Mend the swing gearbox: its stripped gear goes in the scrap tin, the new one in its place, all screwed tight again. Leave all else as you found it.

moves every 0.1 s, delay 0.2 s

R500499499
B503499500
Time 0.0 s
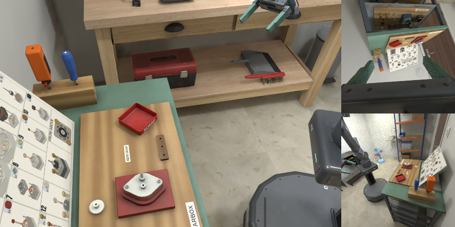C547 R565627465432550446552480417110e626537428

B510497500
B521493500
B531490500
B540487500
B548484500
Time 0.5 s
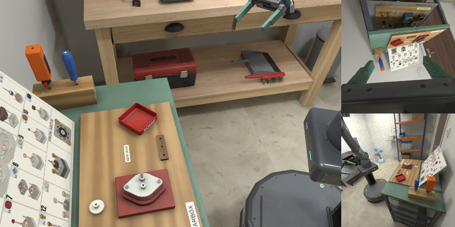C547 R560626468432550446552480417110e622537431

B554482500
B558481500
B560481500
B561480500
B560480500
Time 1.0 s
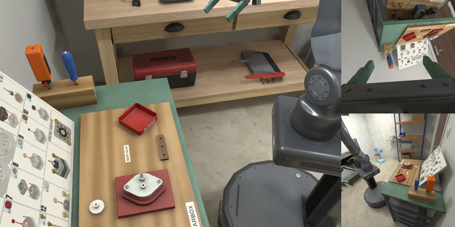C547 R533627484432550446552480417110e597537445

B558481500
B554483500
B548485500
B540487500
R502499498 B531489500
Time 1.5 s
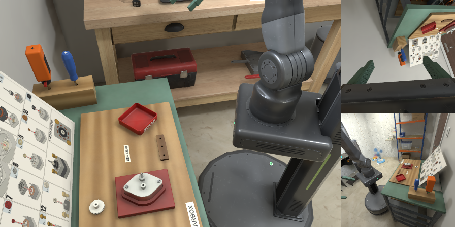C547 R503627501432550445552480417110e567537463

B522492500
B512496500
hold
hold
hold
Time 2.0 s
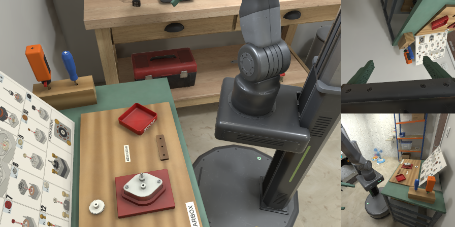C547 R492627508432550445552480417110e553537471

hold
hold
hold
R490502492501496500460
R479504484503492500460
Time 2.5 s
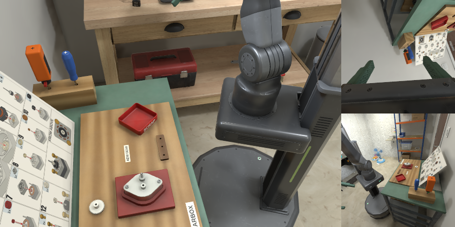C547 R492627508432550445552480417110e553537471

R469506477504489501460
R464508473504487501500
R461509472504486501460
R461509472504486501460
R461508472505486501460
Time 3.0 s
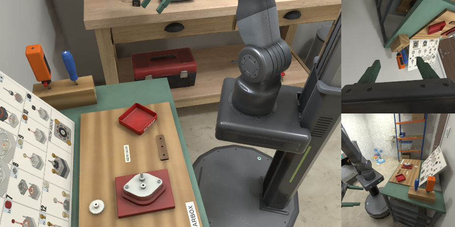C547 R477630497443552437567485427071e546538471

R461508472505486501471
R461509472505485501500
R461509473504485501500
R462509473504486501500
R462508473505486502500
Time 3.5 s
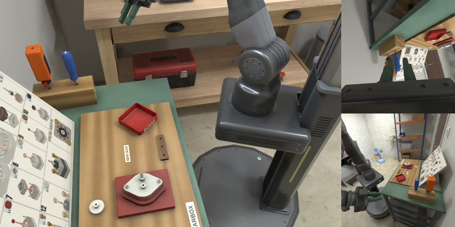C547 R455636482462558428585492449020e530543470

R462508472505486502500
R462509473504486501500
R462508473504486501500
R462508474505486501500
R462509474505486501500
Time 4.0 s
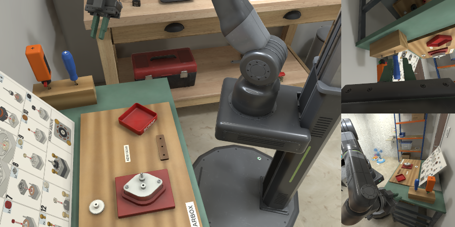C547 R433641467482564425596496474020e511552466

R461509474504486501500
R461509474504485501500
R462509474504485502500
R464508475504487502500
R466507477504488501500
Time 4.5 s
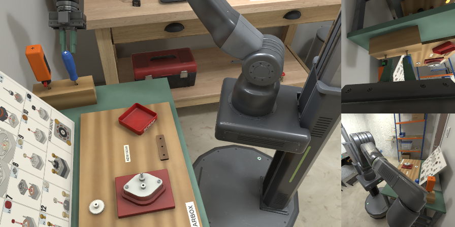C547 R411646453503570429600499503020e491567459

R473506482503490501500
R482505488502493501500
R492501495
hold
R501499500500500500500
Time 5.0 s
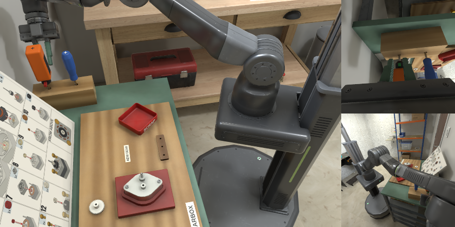C547 R396650443515574435598500522020e476586452

hold
hold
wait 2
R502498500
hold
hold
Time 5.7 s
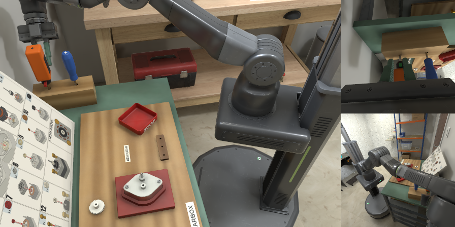C547 R396650443515574435598500522020e475588452

hold
R504505492
R507510485
R507508483
R506504485
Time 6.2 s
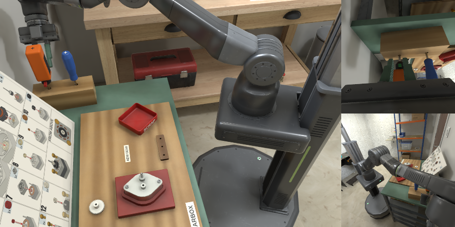C547 R397651440515574435598500522020e476586451

R504501487
R503499490
R502499495
hold
R501500500500500500480
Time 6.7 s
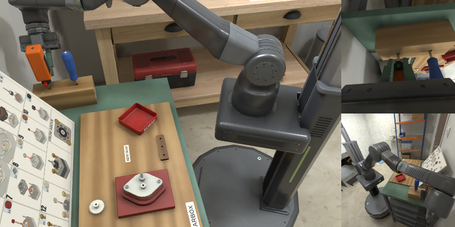C547 R399653433515574435598500522020e477582447

hold
hold
hold
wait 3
R500499502
R500500505
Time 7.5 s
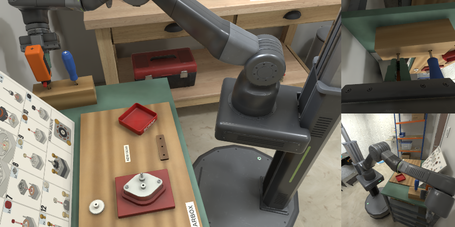C547 R399653433515574435598500522007e477582447

R500500507
R500499507501500501513
R500499504
hold
hold
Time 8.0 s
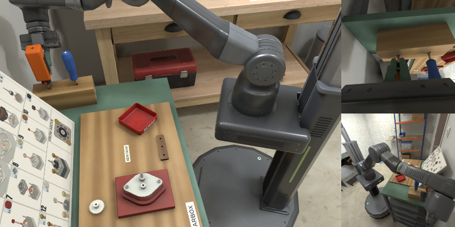C547 R399654436515574435598500522007e477583448

hold
hold
hold
hold
R500493510
R500484519502498501500
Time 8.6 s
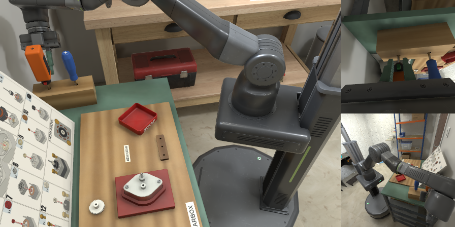C547 R399654436515575435598500522020e477583448

R503471521506494504500
R507462517511490505540
R509462512513489506540
R508468509513488506540
R508472506513488506540
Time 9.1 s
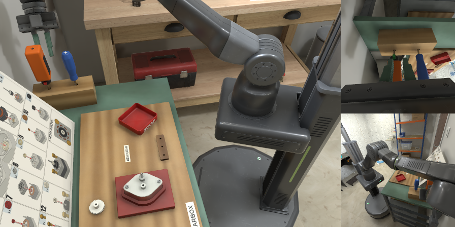C547 R400640445516582446595502532020e479580449

R506474504513488506540
R505476502512488506536
R505480501511487506500
R504483499510485506500
R503486496508484506500
